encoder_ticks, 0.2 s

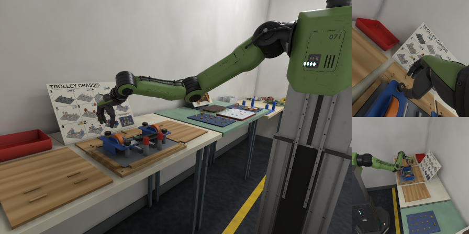R joints 21 48 73 -87 64, 463 -634 133, -10 -16 -98, 15 -98 14, 39, tips 14 20 124, 24 74 125, 6 74 125, -10 40 66. Torso joints 797. Base. Camera 827 103 383, -70 -66 -26, -70 72 6
2290,2589,2877,1056,2778,39,14,20,124,24,74,125,6,74,125,-10,40,66,797,0,0,2048

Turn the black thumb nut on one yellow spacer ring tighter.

2285,2580,2849,1092,2783,39,14,20,124,24,74,125,6,74,125,-10,40,65,797,0,0,2048
